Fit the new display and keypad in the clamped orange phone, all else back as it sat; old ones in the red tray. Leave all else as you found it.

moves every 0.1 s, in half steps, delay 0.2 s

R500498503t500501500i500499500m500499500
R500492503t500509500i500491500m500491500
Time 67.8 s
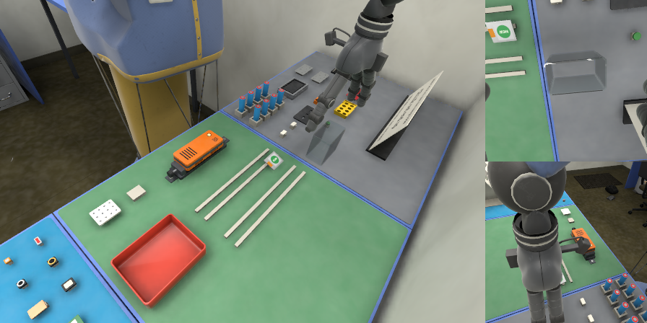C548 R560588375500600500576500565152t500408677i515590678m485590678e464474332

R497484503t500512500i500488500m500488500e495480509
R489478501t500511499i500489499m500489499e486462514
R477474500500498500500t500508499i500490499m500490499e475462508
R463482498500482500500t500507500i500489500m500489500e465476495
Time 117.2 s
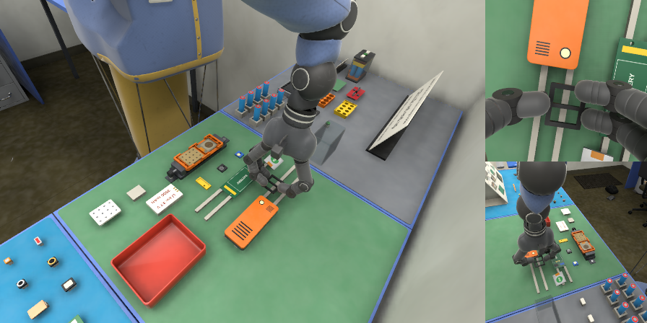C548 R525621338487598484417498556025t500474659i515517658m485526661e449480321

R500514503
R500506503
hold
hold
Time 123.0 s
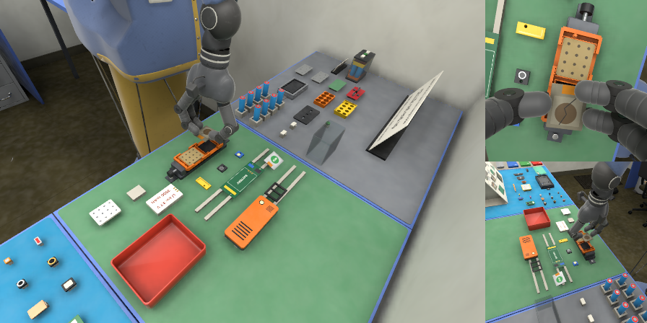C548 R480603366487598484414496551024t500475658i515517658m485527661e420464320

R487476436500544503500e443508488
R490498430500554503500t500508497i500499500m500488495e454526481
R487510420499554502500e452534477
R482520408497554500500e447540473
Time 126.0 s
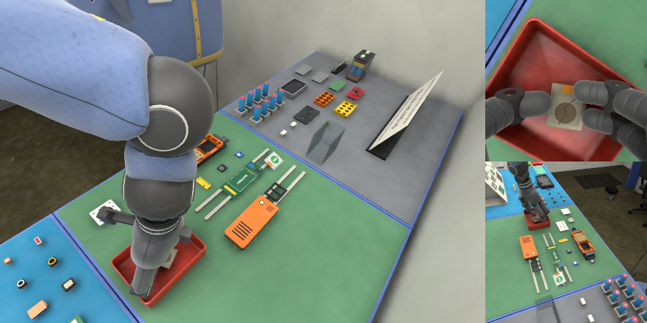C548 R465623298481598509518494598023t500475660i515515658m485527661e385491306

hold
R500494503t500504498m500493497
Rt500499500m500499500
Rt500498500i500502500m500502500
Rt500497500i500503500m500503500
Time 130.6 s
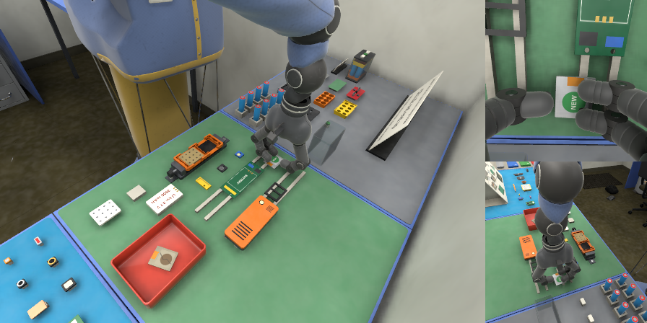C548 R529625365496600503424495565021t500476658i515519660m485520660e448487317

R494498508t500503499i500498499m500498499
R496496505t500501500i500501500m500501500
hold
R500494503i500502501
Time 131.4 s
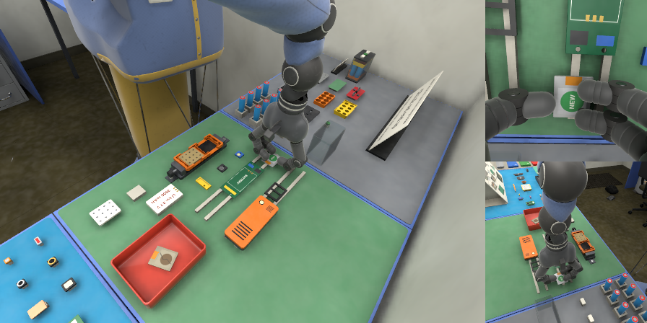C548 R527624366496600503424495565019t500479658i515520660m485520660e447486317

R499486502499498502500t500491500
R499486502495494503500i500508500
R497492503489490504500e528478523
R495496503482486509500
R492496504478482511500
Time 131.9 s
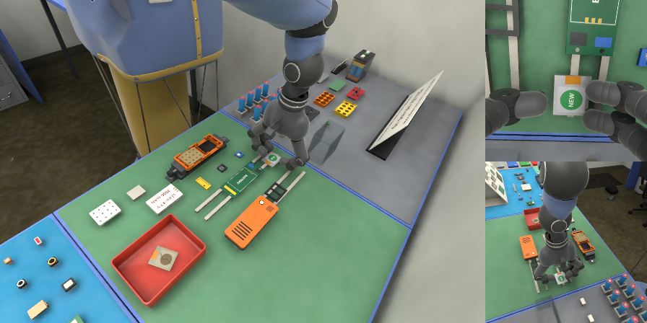C548 R527623366495600501422496563035t500470658i515528660m485528660e450483320

R493498502481484511500
R496498502487488507500
R496500502491490505500
R497500503495494503500
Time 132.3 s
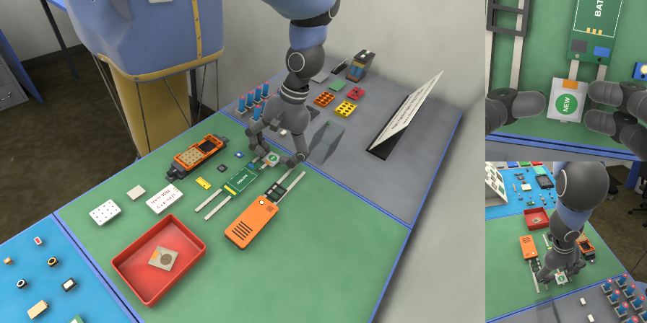C548 R525622366489598487416498554037t500469658i515529660m485529660e460478328

R500498503496498502500
hold
hold
hold
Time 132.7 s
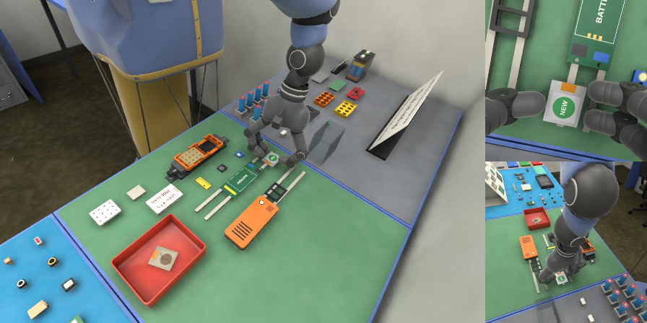C548 R525623365487598483414498551037t500469658i515529660m485529660e463477330

R500506500
R500512500
R500508500
hold
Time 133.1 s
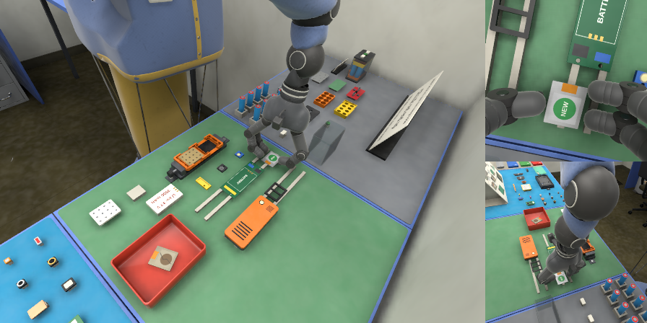C548 R525624365487598482414498551037t500469658i515529660m485529660e463478329

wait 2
Rt500507500i500495500m500495500
hold
Ri500495500
Rt500499500i500495500m500501500
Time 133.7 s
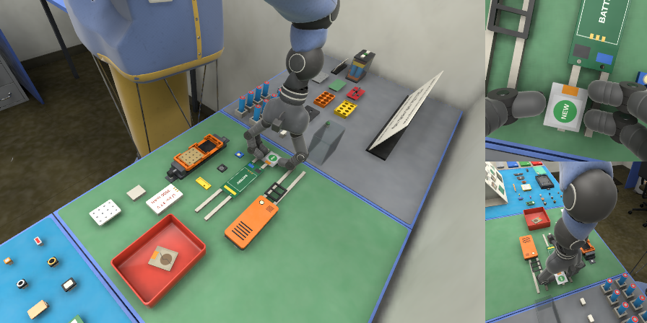C548 R525624365487598482414498551030t500474659i515526660m485526660e463478329

Rt500500499i500499499m500498499
R500500503t500502498i500499499m500496498
Rt500505497i500497498m500494498
Rt500505498
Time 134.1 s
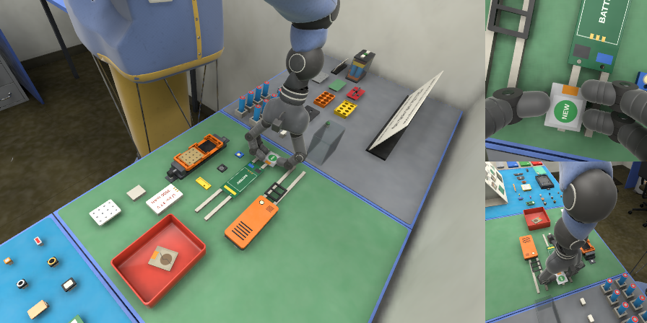C548 R525624365487598482414498551028t500474659i515522660m485526660e463478329

hold
Rt500505498m500493498
R500494503
R499490502
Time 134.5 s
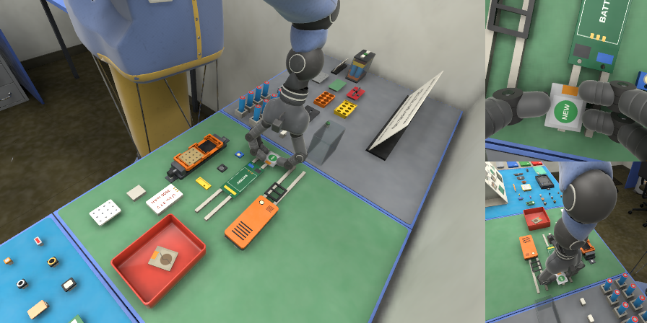C548 R525625365487598483414498551027t500474658i515520658m485527660e463478329

R495480503
R489470504
R469468506e471476497
R437470508500500503500e453474488
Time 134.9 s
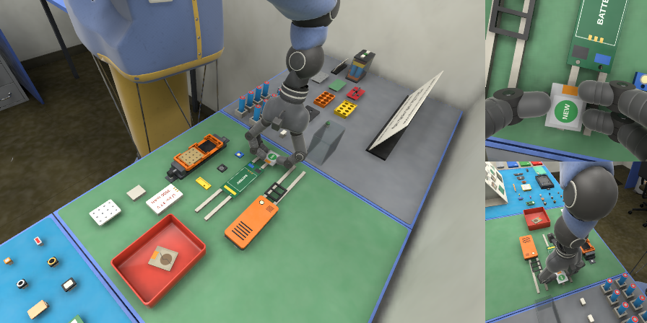C548 R524622365487598482414498551026t500474658i515520658m485527661e461476329

R404472510e434476477
R385474512e419478470
R376478513e414482469
R379480513e415484472
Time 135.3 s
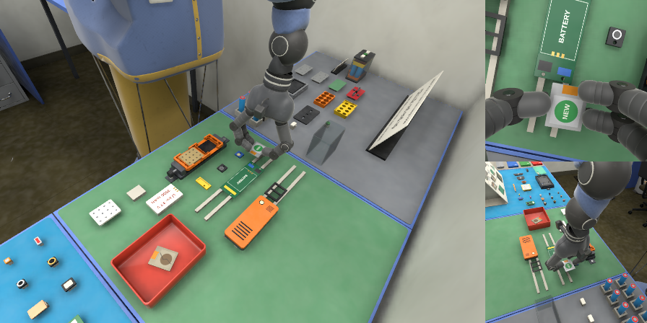C548 R505615367487598482414497551026t500474658i515520658m485527661e447470326

R400490512e431492478
R431506509e458508482
R461518507e484516485
R485520506e500518487
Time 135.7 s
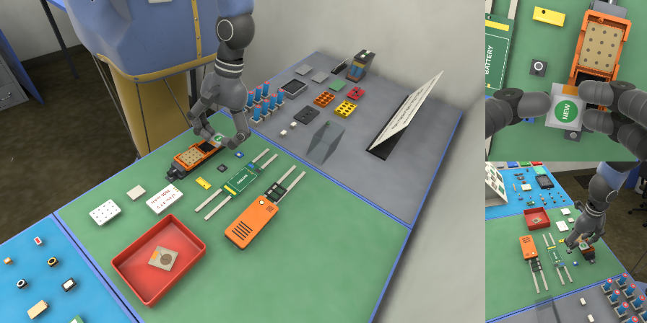C548 R483614369487598482414498551026t500474658i515520658m485527661e433468321

R497514503e505514491
hold
hold
R500498503
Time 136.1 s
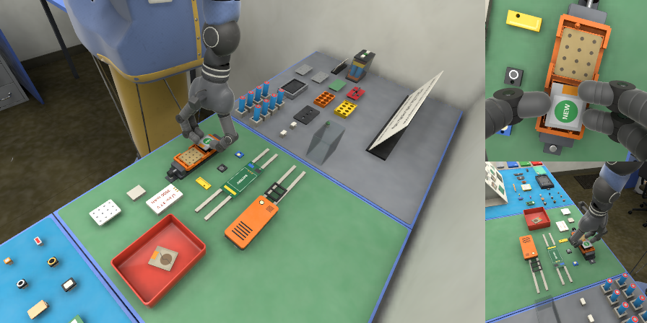C548 R481617370486598483414497551026t500474658i515520658m485527661e434470320

Ri500499500m500492496
R500500503500504500500
R500502503500508500500
R502504501500508500500
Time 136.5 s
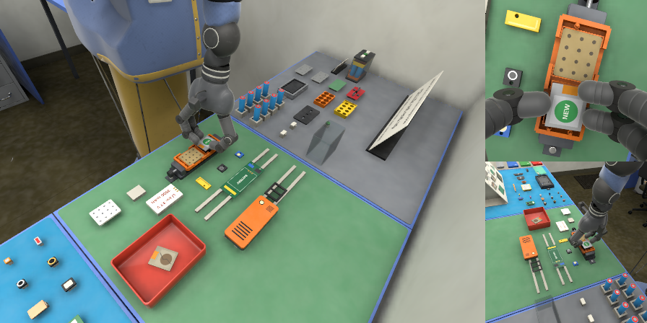C548 R481617370486598483414497552026t500474658i515519658m485527661e434470320

R502504501
R500502503
R501500506
R501502506
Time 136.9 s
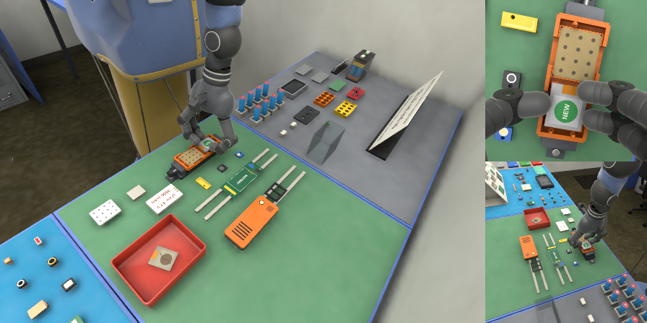C548 R481619369485598484416496555026t500474658i515519658m485527660e435471320

R500506503
R500508503
hold
hold
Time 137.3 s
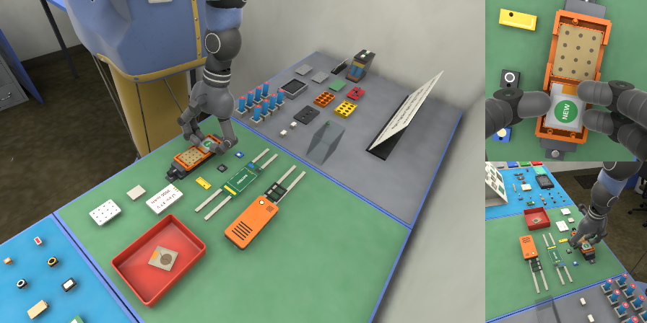C548 R481620370485598484416496555026t500474658i515519658m485527660e436473319

R500498503
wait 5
Rt500503499m500495499
R500496503t500501500m500499500
Rt500499500i500501500m500501500
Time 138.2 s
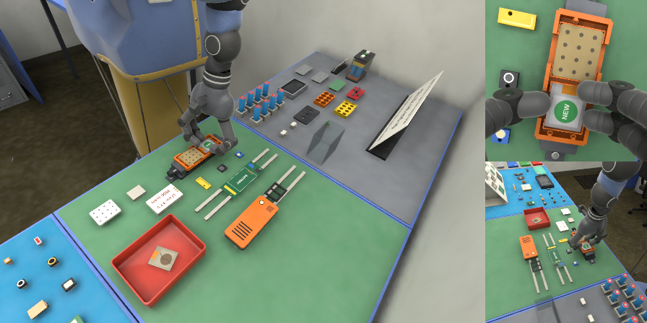C548 R481620370485598484416496555026t500474658i515519658m485527660e436473319

Rt500497500i500503500m500503500
Rt500495500i500505500m500505500
R500496503t500495500i500509501
R499490502i500508502m500501500
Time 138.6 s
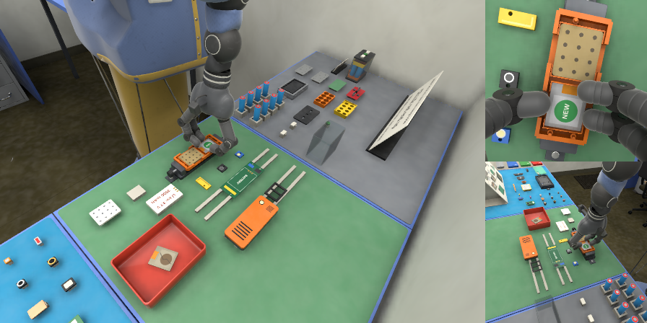C548 R481620370485598484416497555029t500472659i515520658m485528660e436473319

R499482502501500498500
R495478496504504495500i500503501
R492480491509508492500i500502500e424500477
R486486486518514484500e378496473
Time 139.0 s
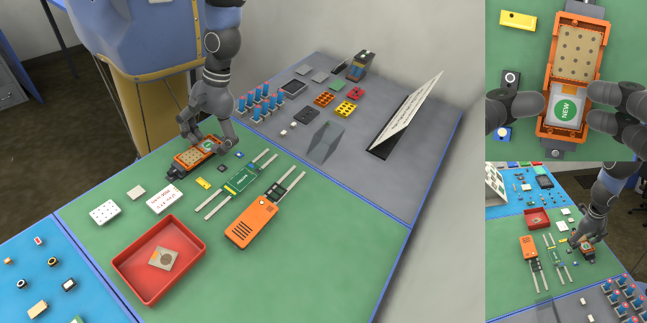C548 R481617369487598485417497556039t500468659i515529660m485530660e431471319

R484492482526520477500i500501500e339498473
R482494481527522476500e329522470
R485496483524520476500e336548468
R486498486522520479500e346566471
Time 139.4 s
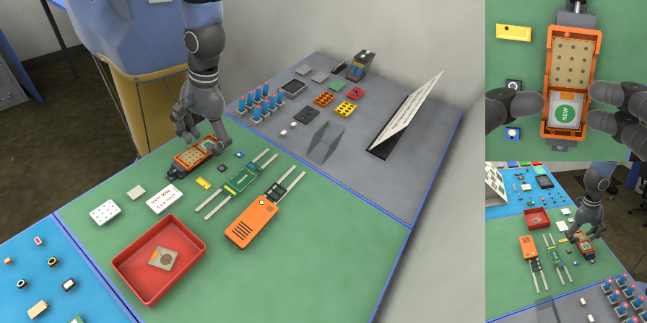C548 R478615366500600502425499566039t500468659i515530660m485530660e401472314

R489498491519516482500e364580475
R492500494516512487500e390588478
R494506495509508492500e429574483
R495512496e466550488
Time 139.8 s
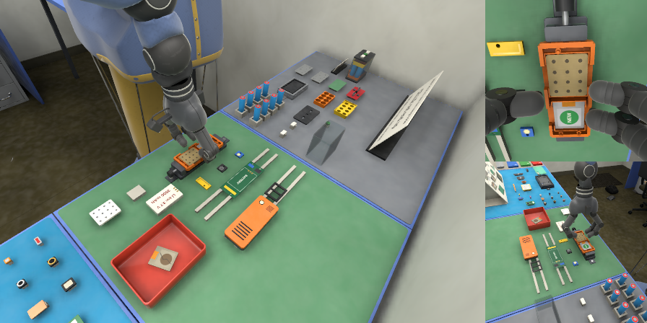C548 R476616364515598516433498574039t500468659i515530660m485530660e373487309

Re487526494
hold
hold
hold
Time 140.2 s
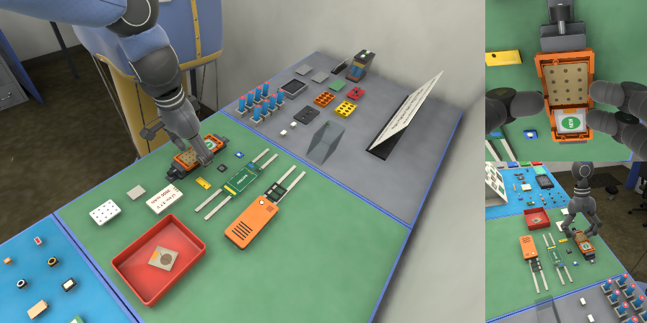C548 R475617363517597517434498575039t500468659i515530660m485530660e370493307

R500504503e492520494
R500510503503500500500e492532494
R500512503e491536492
R502508501e491532492
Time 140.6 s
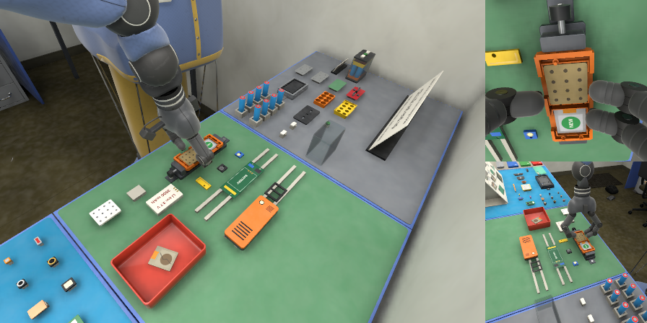C548 R475618363517597517434498575039t500468659i515530660m485530660e369496306

R500502503e493520497
Re493510499
hold
hold
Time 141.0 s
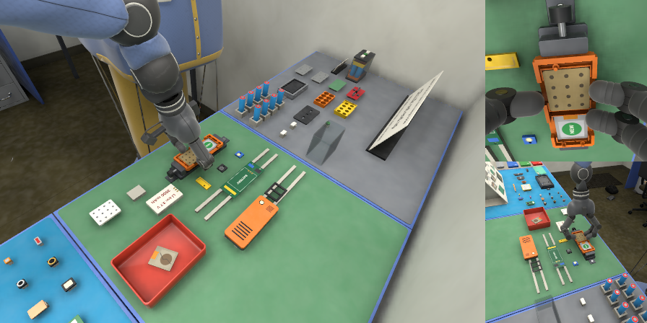C548 R475620363517597518434497575039t500468659i515530660m485530660e369499305

Rt500505500i500496500m500495500
Ri500495500
Rt500505500m500495500
Rt500499500i500499500m500500499
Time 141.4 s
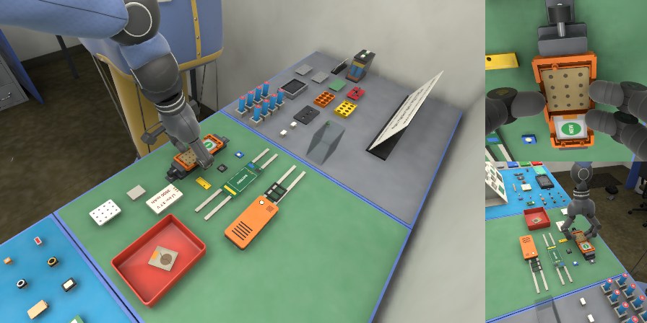C548 R475620363517597518434497575033t500471659i515528660m485526660e369499305

Rt500501499i500498499m500499499
Rt500502498i500496498m500498499
Rt500504498m500497499
hold
R502496501t500505498i500494498m500497499
R502492501
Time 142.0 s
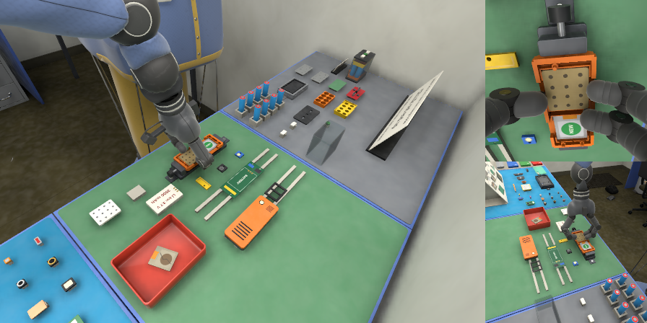C548 R475620363517597518434497575032t500472658i515528660m485523659e369499305

R500486503
R500476503
R502464501
R500440497
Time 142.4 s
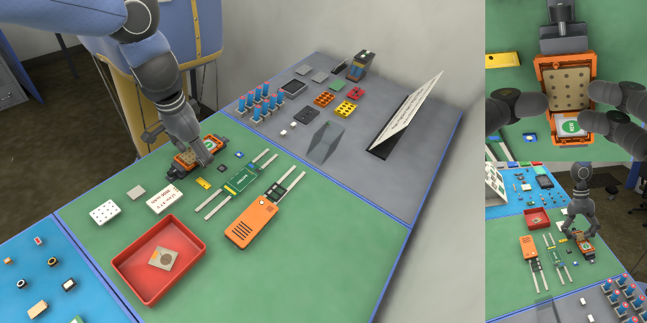C548 R475617363517597518434497575030t500472658i515528660m485522659e368498306

R499420489e465464521
R498412465e454466525
R495416442499506502500e446478523
R494446434499526502500e446496516
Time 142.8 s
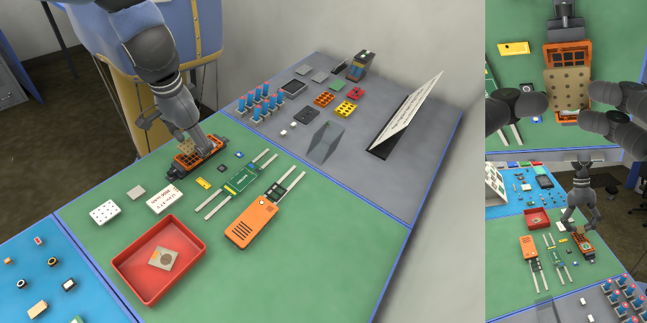C548 R475602359517597518434498575030t500472658i515528660m485521659e361491310

R494478434500546500500e453514511
R493504423499554502500e458526505
R493518410499556502500e460532501
R493528397499556502500e467536499
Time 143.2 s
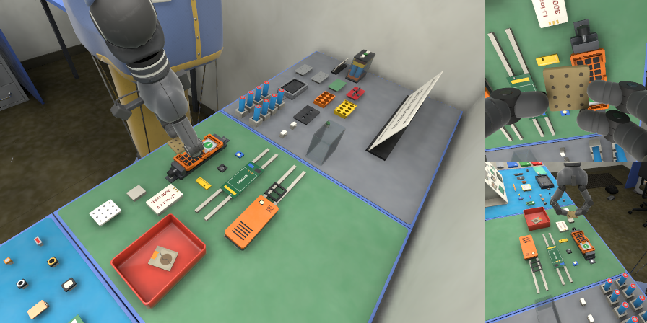C548 R473595345521597514454497589030t500472658i515528660m485521659e351492313

R492534388497554500500e473536499
R490538384497554500500e478534498
R491536387497554500500e484528497
R491532400497554500500
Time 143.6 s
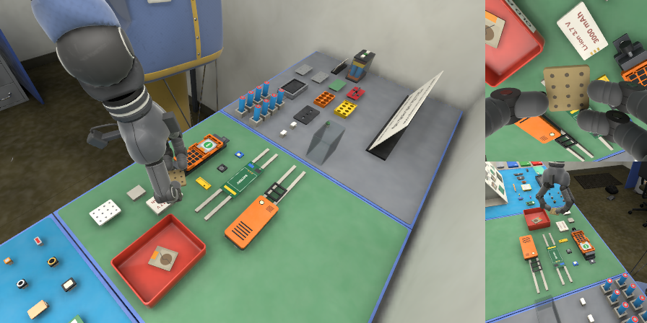C548 R472602321523597505494497600030t500472658i515528660m485521658e345499312

R494530418496548502500
R497532443496530502500
R499532469
R499528489
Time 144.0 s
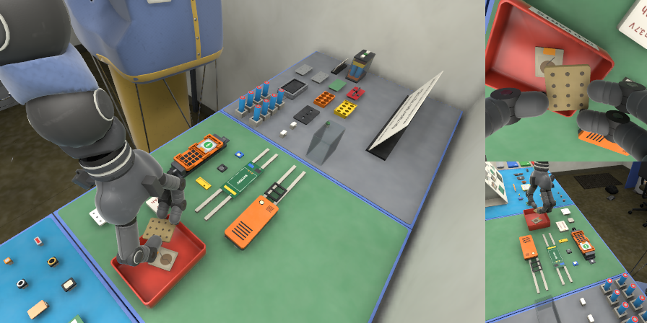C548 R470610300522597496530497595030t500472658i515528660m485521658e346503311

R500518497
R500508503498500499500
R500502503
R500498503
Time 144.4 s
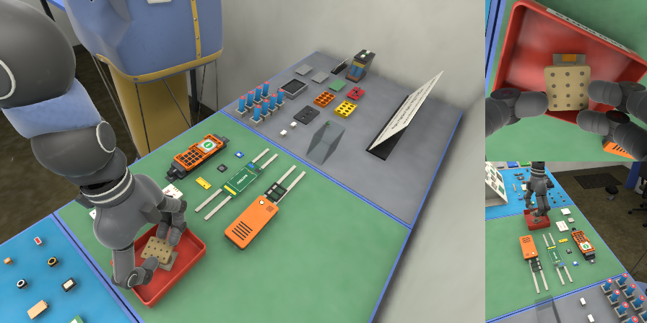C548 R469616297522597495532498595030t500472658i515528660m485521658e346505310

hold
hold
R500492503
R500488503499496502500
R500492503500492503500
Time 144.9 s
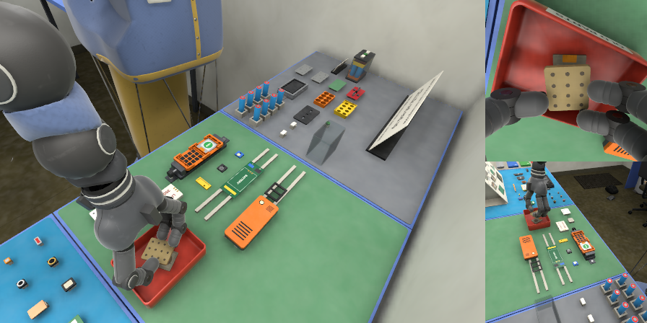C548 R469615297523597494532498595030t500472658i515528660m485521658e346506311

R500498500503486505500e513490497
R498506499504480508500t500504499i500492497
R500512500502476510500
R502522501501484506500
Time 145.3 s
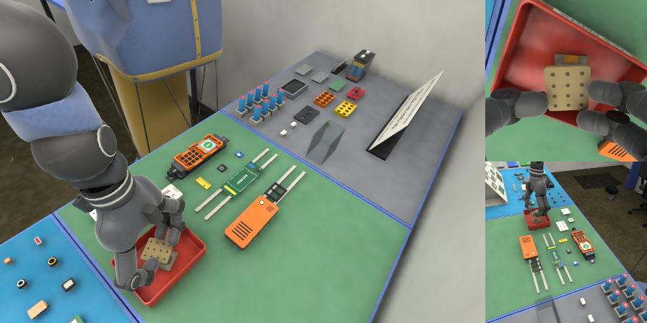C548 R469616297519598498522497598030t500472658i515528660m485521658e349503310

R500530503e509526492
R499526502e501534493
R499516502e497532495
Re497520497
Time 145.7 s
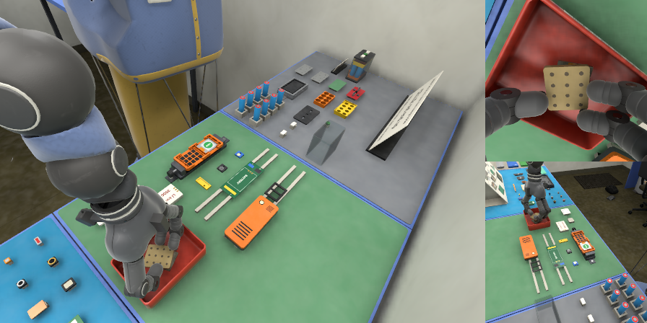C548 R469622296517599500515497599030t500472659i515528660m485521658e352507308

hold
R500496503
hold
Ri500494498m500499500
Rt500501499i500498499
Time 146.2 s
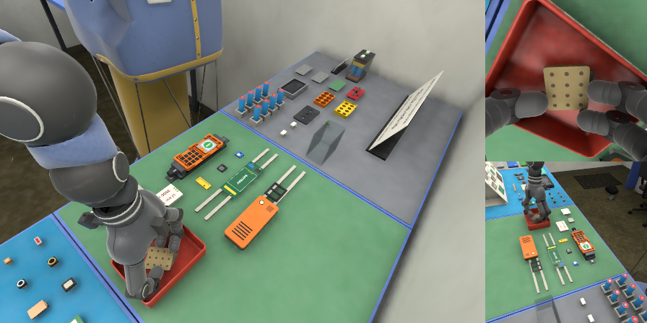C548 R469623297517599500515497599030t500472659i515528660m485521658e351509308

R500496503t500499500i500501500m500501500
Rt500497500i500502500m500503500
Rt500496500i500504500m500505500
R500496503t500496500m500508501
R500494503i500501500m500507501
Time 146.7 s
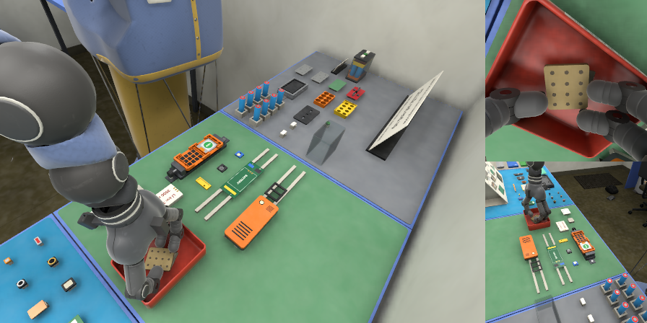C548 R469623297517599500515497599033t500470659i515529660m485523658e351509308

R500490503t500499500m500505501
R500482503
R500468503
R499454504
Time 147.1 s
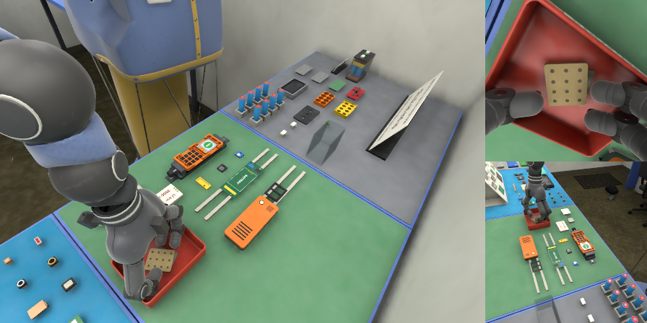C548 R469621297517599500515497599041t500467659i515531660m485530659e351508308

R492434509
R482418516499498502500e475474516
R465430528500486500500e458484520
R453456536501472498500e443500523
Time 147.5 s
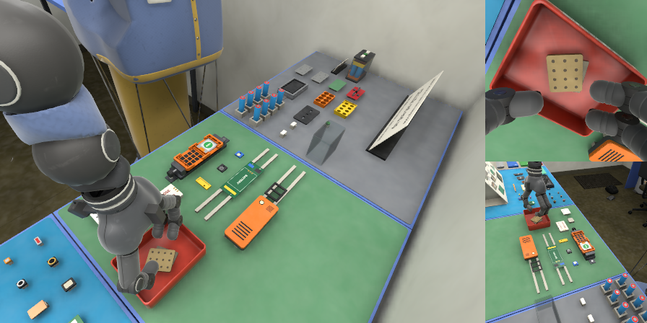C548 R467608298517599499515498599041t500467659i515531660m485530660e347504311

R449484538501460498500e442518520
R449504538501452498500e444526519
R445522543503450497500
R438532548503450497500
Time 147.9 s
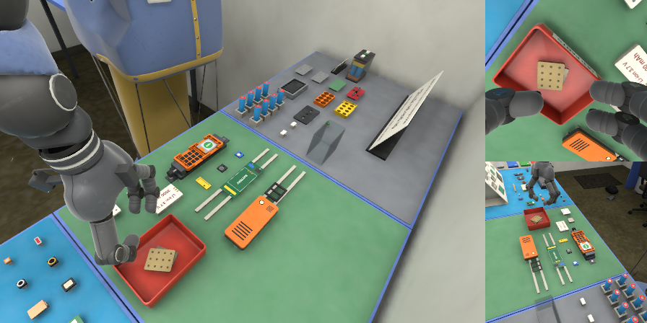C548 R456603306519598505486498599041t500467659i515531660m485530660e334506316

R433538551501450498500
R433540551500450497500
R442536543503452497500
R454532535503458497500e467528519
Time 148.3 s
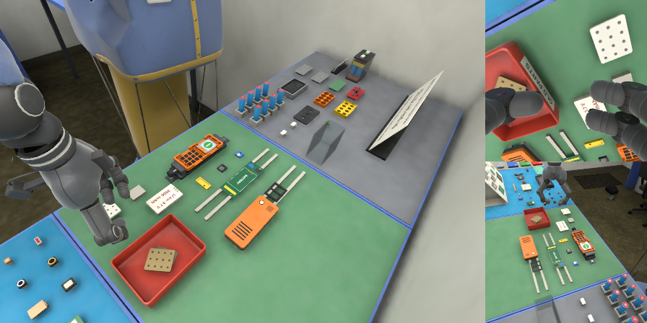C548 R444610315518598512454498589041t500467659i515531660m485530660e321516321

R471530526501476498500
R482530516
R490526510
R496516505
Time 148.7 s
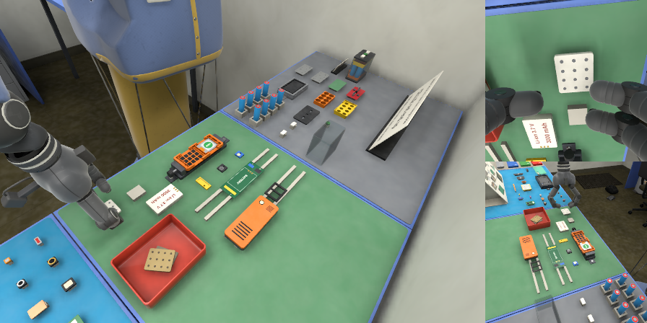C548 R435618322517597517434499575041t500467659i515531660m485530660e315521324

R499506504
R500500503
hold
hold
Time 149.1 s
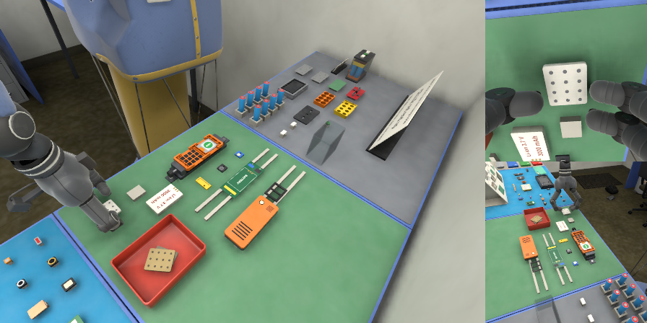C548 R434622323517597517434498575041t500467659i515531660m485530660e315522324

R502504501499498502500
R503512503500498503500
R503508503
hold
hold
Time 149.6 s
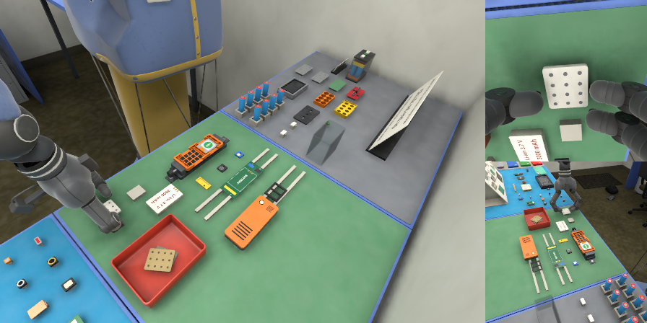C548 R435624323515597517434497575041t500467659i515531660m485530660e316521323

hold
hold
Rt500507500i500495500m500496501
hold
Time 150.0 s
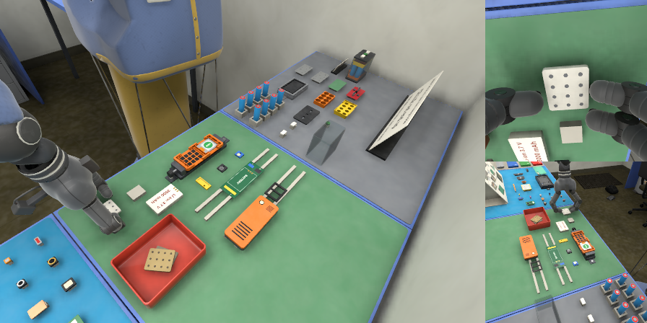C548 R435624323516597517434497575041t500467659i515531660m485530660e316521323

Ri500495500m500495501
Rt500499499i500499499m500500499
R500498503t500500498i500497498m500499499
Rt500502498i500496498m500499499
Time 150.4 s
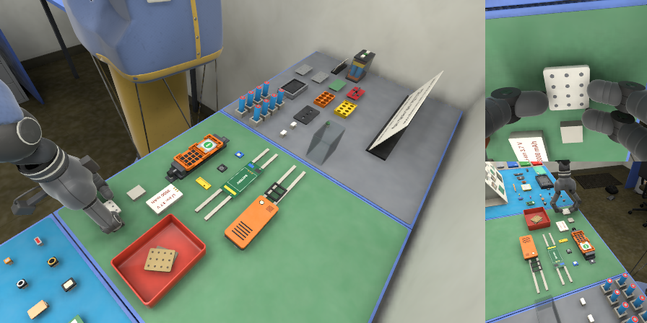C548 R435624323516597517434497575033t500472659i515528661m485526660e316521323

Rt500504498i500496498m500497499
hold
Rt500505498i500495498m500497499
hold
R500494503t500505499
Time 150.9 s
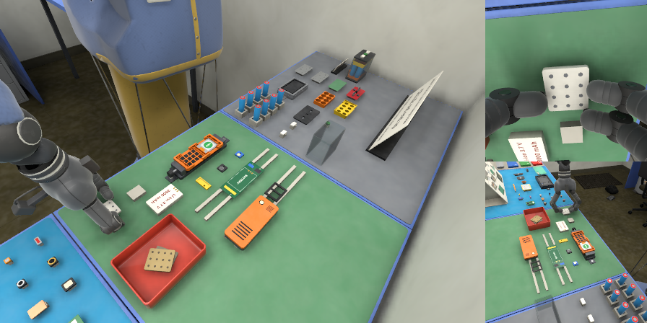C548 R435624323516597517434497575032t500472658i515528660m485524659e316521323

R500488503i500493498
R503480505
R508472509
R523470526
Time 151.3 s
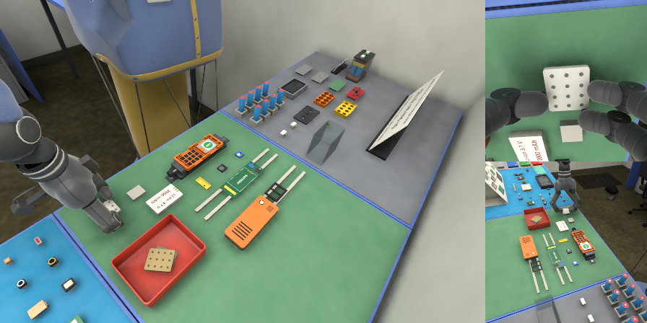C548 R435622323516597517434497575031t500472659i515528661m485523659e316521323

R545472549e535470482
R566476568e559458471
R582480584e579454463
R588482592e595452461
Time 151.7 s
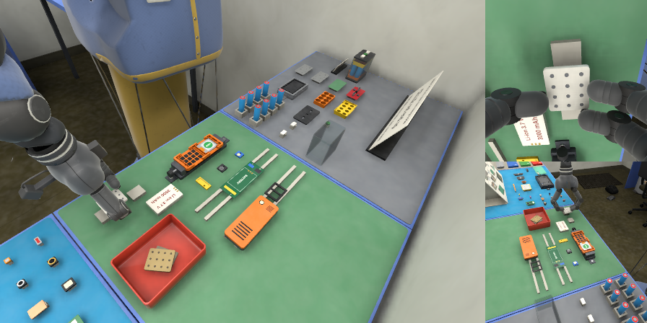C548 R442617330515597517434497575031t500472659i515528661m485523659e325514319

R591484594e605454462
R590484593e610460465
R585484589e606466470
R569492574e592478479
